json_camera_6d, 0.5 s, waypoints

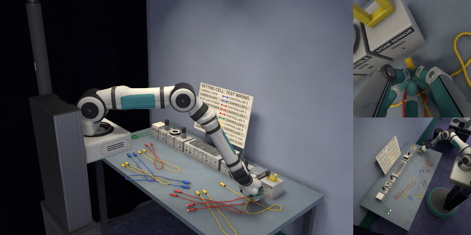R 384 363 1583, 48 53 70, -52 81 -26, 6, tips 0 -10 146, 9 -2 146, 9 10 147, -6 8 146, -10 -4 146. Base. Camera 1748, 0 -94 -34
{"arm": {"position": [0.384, 0.363, 1.583], "rotation": [0.706, 0.241, -0.666, -0.524, 0.811, -0.262], "gripper": 0.006, "thumb": [0.000, -0.010, 0.146], "index": [0.009, -0.002, 0.146], "middle": [0.009, 0.010, 0.147], "ring": [-0.006, 0.008, 0.146], "little": [-0.010, -0.004, 0.146]}, "base": [0.000, 0.000, 0.000]}

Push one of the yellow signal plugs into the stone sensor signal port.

{"arm": {"position": [0.396, 0.360, 1.592], "rotation": [0.697, 0.241, -0.676, -0.528, 0.810, -0.256], "gripper": 0.000, "thumb": [0.000, -0.006, 0.143], "index": [0.002, 0.000, 0.142], "middle": [0.002, 0.003, 0.142], "ring": [-0.001, 0.002, 0.142], "little": [-0.002, 0.000, 0.142]}, "base": [0.000, 0.000, 0.000]}
